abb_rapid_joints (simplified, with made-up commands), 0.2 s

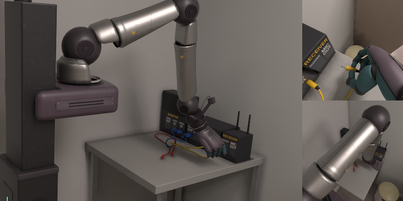R joints 15 68 11 98 50 -28 27, 596 -84 45, 45 32 -83, 17 -95 -27, 1, tips 19 35 106, 20 56 108, 6 45 62, -10 43 56, -22 42 51. Torso joints 829. Base. Camera -483 -1042 556, 60 77 -22, 79 -60 7
MoveAbsJ [15.0,67.8,10.7,98.3,49.8,-28.4,27.4], v10, fine, tool0;
g_MoveTo 0.7;
Set_thumb [18.6,34.7,106.2];
Set_index [19.7,55.8,107.6];
Set_middle [6.1,45.1,62.4];
Set_ring [-10.1,43.3,55.8];
Set_little [-21.8,41.6,51.1];
Set_torso [828.9];
Set_base [0.0,0.0,0.0];

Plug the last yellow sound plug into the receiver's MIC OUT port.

MoveAbsJ [10.7,68.3,6.6,90.7,82.5,-22.5,8.5], v200, fine, tool0;
g_MoveTo 0.0;
Set_thumb [18.6,43.7,101.2];
Set_index [20.7,47.8,102.6];
Set_ring [-10.3,43.6,55.5];
Set_little [-21.4,41.6,51.1];
Set_base [0.2,0.0,0.0];
